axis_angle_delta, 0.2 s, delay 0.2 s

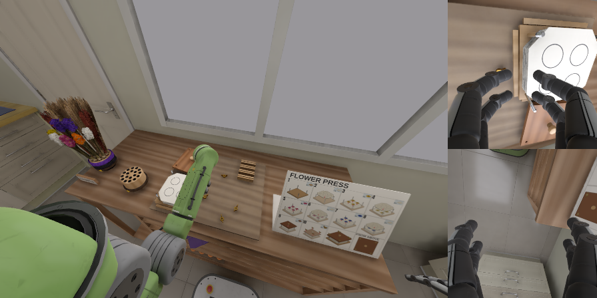R 236 -553 153, 0 0 -100, 98 22 0, 126, tips 18 -74 147, 18 74 147, -18 74 147, -18 -74 147. L 453 247 109, 0 27 -96, 1 96 27, 30, tips 18 23 147, 18 -23 146, -18 -23 147, -18 23 146. Base. Camera 111 20 753, 69 18 -70, 25 -97 0

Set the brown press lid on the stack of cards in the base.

right position: 0.0 0.0 0.0; rotation: -0.98 0.16 0.12 0.1; index: 0.0 0.0 0.0; middle: 0.0 0.0 0.0; ring: 0.0 0.0 0.0
left position: 0.4 0.0 0.3; rotation: -0.80 -0.02 0.60 1.6; gripper: 3.1; thumb: 0.0 0.1 0.0; index: 0.0 -0.1 0.0; middle: 0.0 -0.1 0.0; ring: 0.0 0.1 0.0
base: 0.0 0.0 0.0
